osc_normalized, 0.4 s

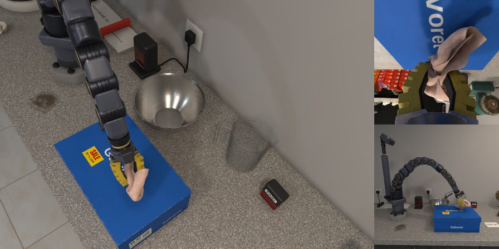R 321 -470 1081, 24 -35 -90, 82 57 0, 13. Camera 436 -775 1733, 0 59 -81, 99 11 8

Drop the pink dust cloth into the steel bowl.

[0.063, 0.241, 0.348, 0.011, 0.013, 0.125, 0.83]
